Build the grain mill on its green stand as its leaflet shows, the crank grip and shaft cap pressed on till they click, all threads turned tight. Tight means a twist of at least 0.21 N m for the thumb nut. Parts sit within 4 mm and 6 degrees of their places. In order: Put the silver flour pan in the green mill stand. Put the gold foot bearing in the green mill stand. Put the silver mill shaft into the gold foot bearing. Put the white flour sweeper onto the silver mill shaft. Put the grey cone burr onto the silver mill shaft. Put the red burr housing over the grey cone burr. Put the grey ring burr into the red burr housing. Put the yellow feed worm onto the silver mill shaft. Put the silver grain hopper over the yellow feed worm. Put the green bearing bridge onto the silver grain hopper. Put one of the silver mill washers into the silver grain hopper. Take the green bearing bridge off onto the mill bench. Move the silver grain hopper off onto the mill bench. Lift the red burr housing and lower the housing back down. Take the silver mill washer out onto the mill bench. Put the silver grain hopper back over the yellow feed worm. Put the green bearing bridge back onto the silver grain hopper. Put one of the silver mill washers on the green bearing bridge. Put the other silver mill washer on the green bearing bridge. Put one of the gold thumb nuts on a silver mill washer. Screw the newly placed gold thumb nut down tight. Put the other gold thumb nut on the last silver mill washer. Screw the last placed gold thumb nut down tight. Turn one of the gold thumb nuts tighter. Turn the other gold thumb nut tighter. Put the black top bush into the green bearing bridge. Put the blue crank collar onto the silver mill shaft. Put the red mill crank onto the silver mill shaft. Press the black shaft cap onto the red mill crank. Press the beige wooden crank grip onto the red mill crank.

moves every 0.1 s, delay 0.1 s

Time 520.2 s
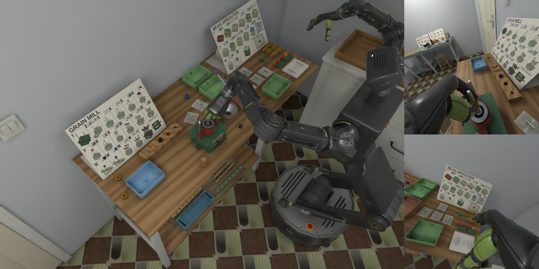C554 R645741586480597484437500578096t515488623i521606624m504606625r487607622l472604602e737734575 L503775477467593515552505585011t515468625i524442627m506442625r490457556l478458551e558722421

L500519499
L501513499
L501508499
L500503499t502490497m500502499
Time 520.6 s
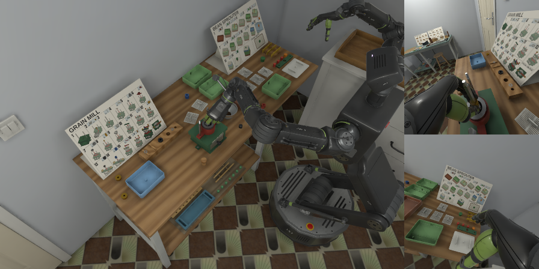C554 R645741587480597484437500578096t515488623i521606624m504606625r487607622l472604602e737734576 L503782477467593515552505585011t515468625i524442627m506441625r490457557l478458551e557725421

hold
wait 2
Lt501495499i499505499m500501500
Lt500500501i500501500m500501500
Lt500502500i500498500m500498500
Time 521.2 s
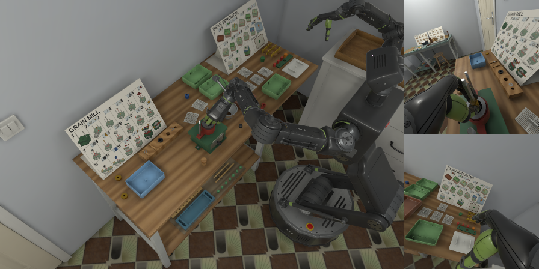C554 R645741587480597484437500578096t515488623i521606624m504606625r487607622l472604602e737734575 L503783477467593515552505585011t515468624i524442627m506441625r490457557l478458551e557726421

Lt500504500i500496500m500495500
Lt500509499i501486499m500488500r500500502l500501501
Lt500508499i499488498m500491500r500502504l500500503
Lt500503500i499493499r500503506l500501503
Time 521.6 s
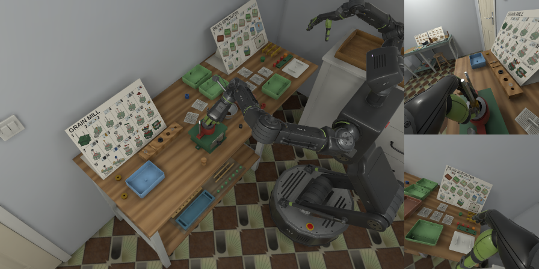C554 R645741587480597484437500578096t515488623i521606624m504606625r487607622l472604602e737734575 L503783477467593515552505585018t515472625i525439627m506438625r490457557l478458551e557726421

Li499499500r500502505l501503504
Li500501500r500500503l501502504
Lr500500502l501501503
Li500501500r500500502
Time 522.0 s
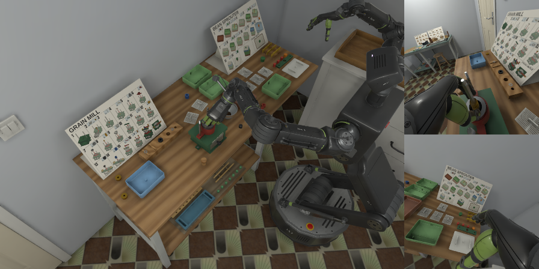C554 R645741586480597484437500578096t515488623i521606624m504606625r487607622l472604602e737734575 L503783477467593515552505585032t515477625i524429626m506430625r490460563l478461556e557726421

Ll500500502
Lr500500501
L502499498
L504498497
L507495496
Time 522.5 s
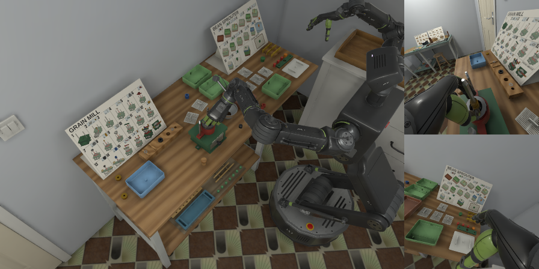C554 R645741587480597484437500578096t515488623i521606624m504606625r487607622l472604602e737734575 L503783477467593515552505585031t515476625i524431626m506430625r490459566l478461559e557726421

L512493494
L516491492
L520490490e504492488
L520489490
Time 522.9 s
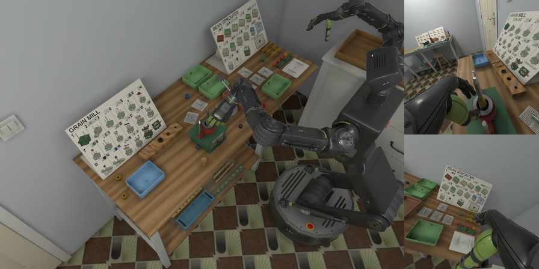C554 R645741587480597484437500578096t515488623i521606624m504606625r487607622l472604602e737734575 L508780475467593515552505585031t515476625i524431626m506430625r490459566l478461559e558725417

L518491491
L513493493
hold
hold
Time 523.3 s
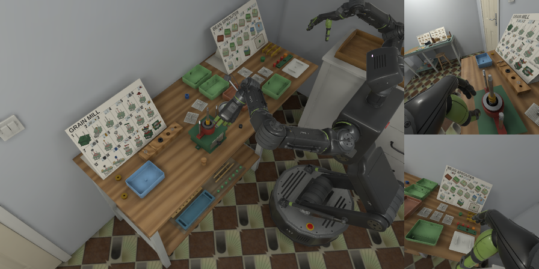C554 R645741586480597484437500578096t515488623i521606624m504606625r487607622l472604602e737734575 L516776472467593516552505585031t515476625i524431626m506430625r490459566l478461559e559722412

hold
hold
Lt498515499i497487500m498488500
Lt496526500i497483501m498483503
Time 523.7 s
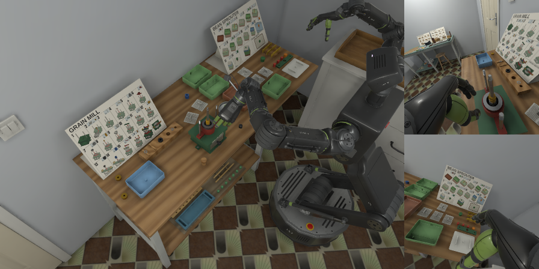C554 R645741587480597484437500578096t515488623i521606624m504606625r487607622l472604602e737734576 L515777472467593515552505585032t515477625i524430626m506430625r490459566l478461559e559722412

Lt496527499i498483500m499483502
Lt497520498i500483499m500483501
Lt497517495i500483497m500483499
Lt498513496i500483496m500483498
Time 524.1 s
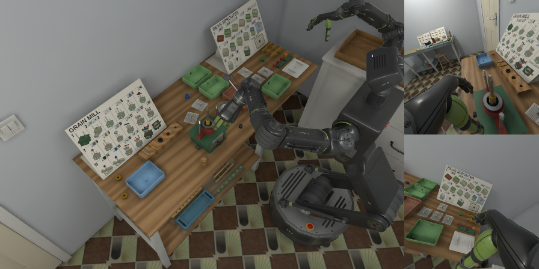C554 R645741586480597484437500578096t515488623i521606624m504606625r487607622l472604602e737734576 L515777472467593515552505585086t510507624i521406626m504406627r490459566l478461559e559722412

Li500488497m500483497
Li501493498m500485497
Li501495499m500488498
Li500495499
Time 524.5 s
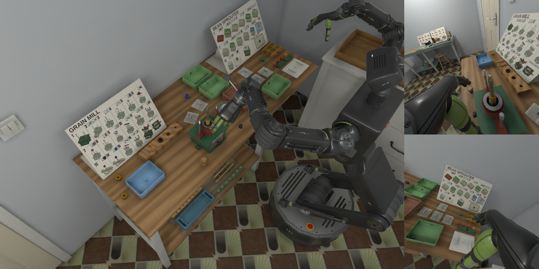C554 R645741586480597484437500578096t515488623i521606624m504606625r487607622l472604602e737734576 L515777472467593515552505585096t508518620i522392622m504387624r490459566l478461559e559722412

Li500496499m500497499
Li500495498
L501497500499501500500
L502488505498504499500
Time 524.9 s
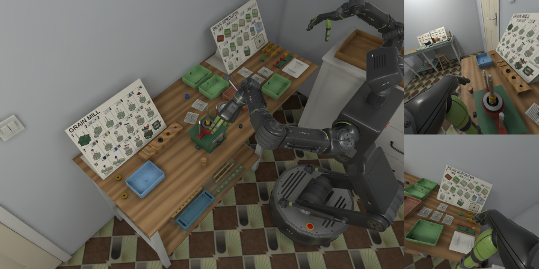C554 R645741586480597484437500578096t515488623i521606624m504606625r487607622l472604602e737734576 L515777472467593515553505585096t508518620i522385620m504380623r490459566l478461559e559722412

L504477511498507498500
L507466517497511497500
L508459521496513497500e508480512
L508455523496514497500e509478514
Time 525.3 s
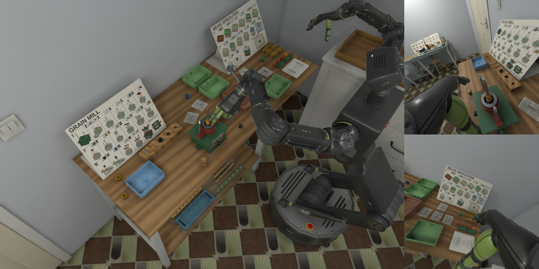C554 R645741586480597484437500578096t515488623i521606624m504606625r487607622l472604602e737734576 L517766478472595515563506577096t508518620i522384620m504380623r490459566l478461559e560719414

L508455523495515497500e509480515
L507456523495515496500e510481517
L507460523496514496500
L507472522496514497500
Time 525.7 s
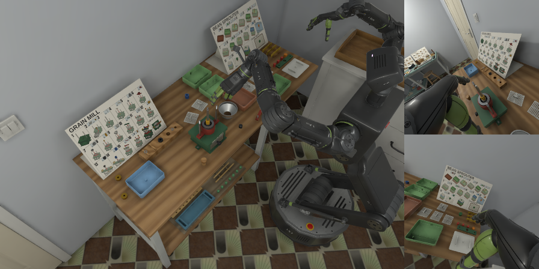C554 R645741587480597484437500578096t515488623i521606624m504606625r487607622l472604602e737734576 L521747488481597513579507561096t508518620i522384620m504380623r490459566l478461559e564709421

L507488521496514497500
L506512519497512497500
L505531517497511498500
L505542516497511498500e493513508
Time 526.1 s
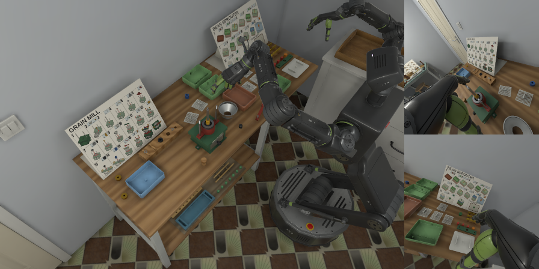C554 R645741587480597484437500578096t515488623i521606624m504606625r487607622l472604602e737734576 L524746498488599511589506544096t508518620i522384620m504380623r490459566l478461559e566708428

L505545516497511497500e493514509
L505546516497510497500e492516511
L505546517497510497500e492518513
L505546517497511498500e493519514
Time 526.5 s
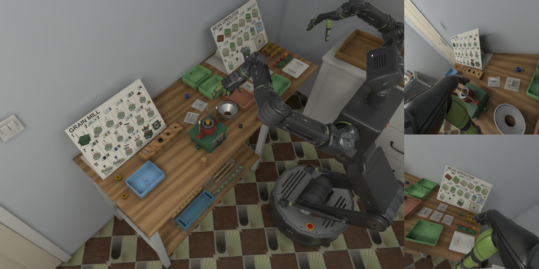C554 R645741587480597484437500578096t515488623i521606624m504606625r487607622l472604602e737734576 L526766505494600507596504529096t508518620i522384620m504380623r490459566l478461559e563714432

L506546516497511498500e494519514
L506545516497510497500e495520515
L505543516498509497500e496520516
L504537513498508498500e497518514
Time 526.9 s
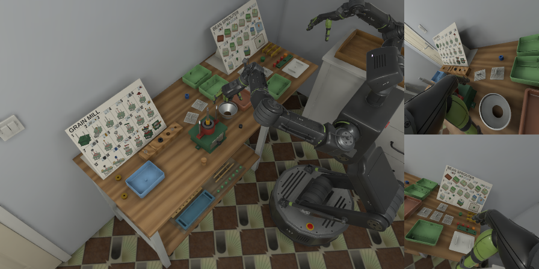C554 R645741587480597484437500578096t515488623i521606624m504606625r487607622l472604602e737734575 L529784512498600503599502515096t508518620i522384620m504380623r490459566l478461559e560722438

L503528509498507499500e498514511
L502515505e499509506
Le500503502
hold
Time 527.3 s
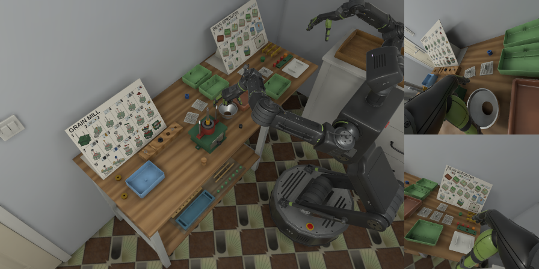C554 R645742587480597484437500578096t515488623i521606624m504606625r487607622l472604602e737734575 L530797517500600500600500505096t508518620i522384620m504380623r490459566l478461559e559728443

hold
hold
hold
L500506498
L500513498
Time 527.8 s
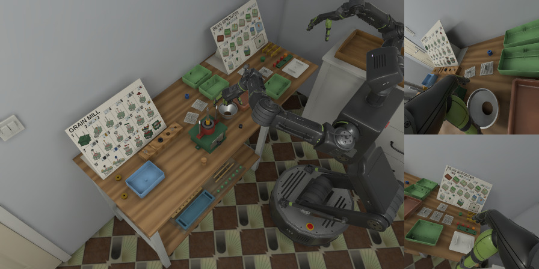C554 R645741587480597484437500578096t515488623i521606624m504606625r487607622l472604602e737734575 L530797517500600500600500506096t508518620i522384620m504380623r490459566l478461559e559728443

L500516498
L499515499
L500513499
L500510499
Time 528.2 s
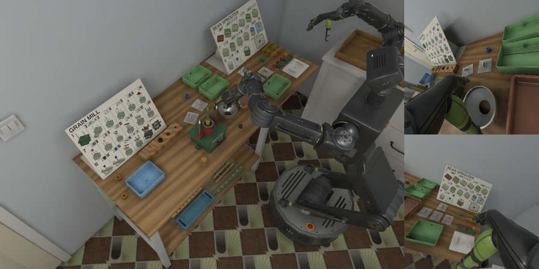C554 R645741587480597484437500578096t515488623i521606624m504606625r487607622l472604602e737734575 L530803517500600500600500506096t508518620i522384620m504380623r490459566l478461559e558732444

L500508499
L500506498
L501503498
hold
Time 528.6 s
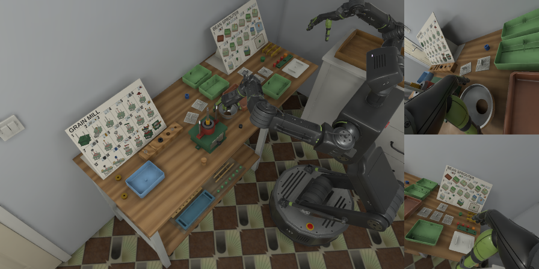C554 R645741587480597484437500578096t515488623i521606624m504606625r487607622l472604602e737734575 L530808517500600500600500506096t508518620i522384620m504380623r490459566l478461559e558734444

hold
L500499499t507490505i502515506m502519503
hold
hold
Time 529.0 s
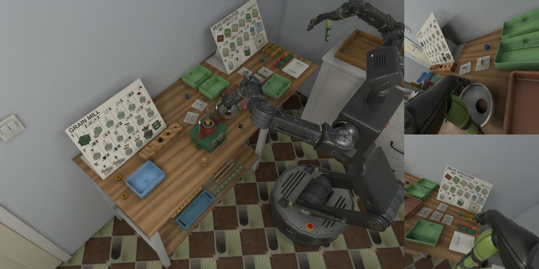C554 R645741587480597484437500578096t515488623i521606624m504606625r487607622l472604602e737734575 L530808516500600500600500506096t510516621i523388622m505385624r490459566l478461559e558734444

Lt502499501i500501500m500505500
L500500499m500504500
Lm500504500
Li500499500m500504500
Lt501481505i500506502m500506500r500500499l500500499
Lt501465506i499514503m500514500r500500497l501499498
Lt502451504i499522504m500521499l501499497
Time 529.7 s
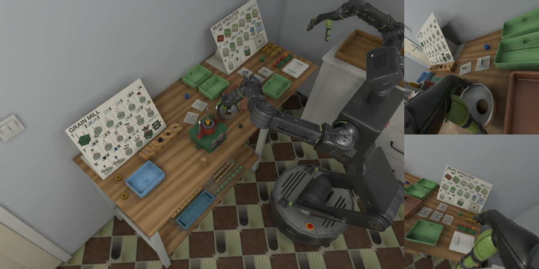C554 R645741587480597484437500578096t515488623i521606624m504606625r487607622l472604602e737734575 L530808517500600500600500506096t515515622i524397625m506401625r490459566l478461559e558734444

Lt502453503m500522498r500500497
Lt502453502i499523503m500524498r500500497l500500498
L499500499500500500500r500500497l500500498
Lt503453502i498523503r500500497l500499498
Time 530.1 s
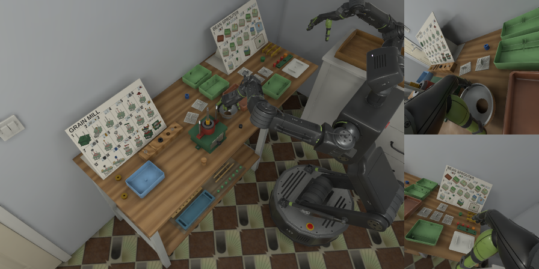C554 R645741587480597484437500578096t515488623i521606624m504606625r487607622l472604602e737734576 L530808517500600500600500505096t514511623i524399626m506401625r490459562l479460556e558734444

hold
L500499498r500499497l500499498
L500494498e501495500
L499487498e502490498
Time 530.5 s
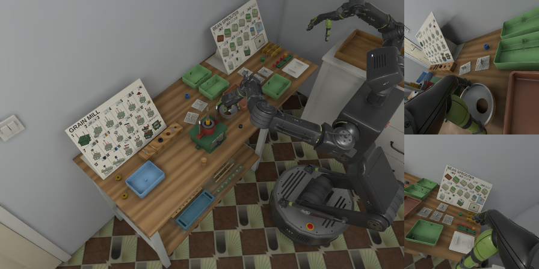C554 R645741587480597484437500578096t515488623i521606624m504606625r487607622l472604602e737734576 L530808516501600500600499505095t514511623i524399626m506401625r490459558l479459553e558734444

L498476497500501500500t503454502r499499498l500499498
L498468494500502500500t503466495i499515499m500515498
L496455493500502501500t503468482i499529490m500527493r500499499
L496452492500502500500t498506500i502483497m500501502r500502510l501503509e504479487
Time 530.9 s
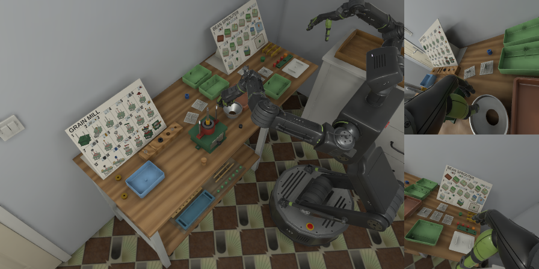C554 R645742587480597484437500578096t515488623i521606624m504606625r487607622l472604602e737734575 L529796515500600500600500504019t517461624i522426628m506427623r490458556l478458551e558729442

L498468494500502500500t498509504i502484499m500500503l501503509
L499489497t498515507i501494501m500498504
Lt499501502i500503500m500503501
Lt500496500i500505500m500505500
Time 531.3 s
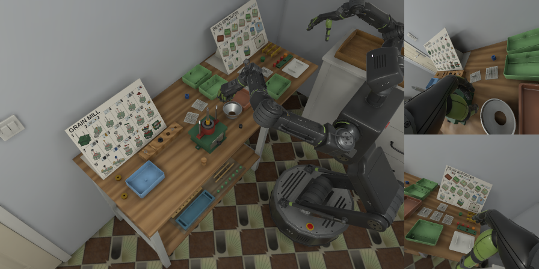C554 R645741587480597484437500578096t515488623i521606624m504606625r487607622l472604602e737734575 L528785514500600500600500501021t515465624i524422626m506434625r490460566l479461560e560723438

Lt500495500i500506500m500505500
L501499498t500495500i500506500m500505500
Lt500496500i500506500m500505500
Li500506500m500505500
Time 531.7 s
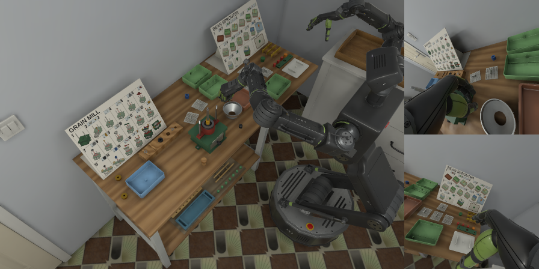C554 R645741587480597484437500578096t515488623i521606624m504606625r487607622l472604602e737734576 L528785514500600500600500501012t515460625i524427626m506439625r490460566l479461560e560723438

Li500507500m500505500
Li500507500m500505500
Lt500508500i497492500m498493500
Lt500512499i497485501
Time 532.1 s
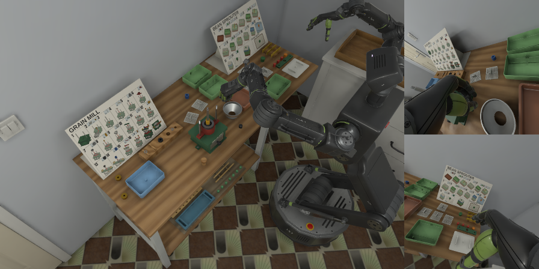C554 R645741587480597484437500578096t515488623i521606624m504606625r487607622l472604602e737734576 L528785514500600500600500502002t515457625i524435626m506446626r490460566l479461560e560723438

Lt498523501i497483501m499491500
Lt494540500i499483500m500483505
Lt494535499i500483498m500483504
Lt495527497i501483498m500483503
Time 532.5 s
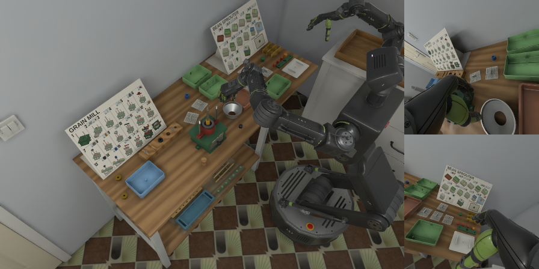C554 R645741587480597484437500578096t515488623i521606624m504606625r487607622l472604602e737734575 L528785514500600500600500502055t511491626i521413627m505428629r490460566l479461560e560723438

Lt497519495i501483496m500482501
Lt498514496i501486497m500482501
Li501489497m500483499
Li501492497m499485497
